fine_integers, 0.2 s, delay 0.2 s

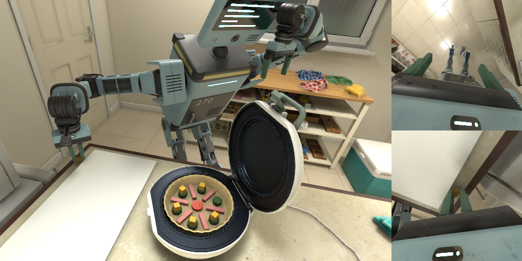R 165 -642 22, 1 0 -100, 0 -100 0, 16. L 352 100 311, 0 0 -100, 0 -100 0, 110. Base. Camera 896 -635 571, -69 48 -55, 53 84 7
16544,-64186,2169,31407,-32,121,1583,35159,10032,31087,31415,-8,11,11000,0,0,0

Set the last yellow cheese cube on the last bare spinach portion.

16619,-64064,3474,31410,-37,118,1259,35165,10033,31087,31414,-12,14,11000,0,-10,1
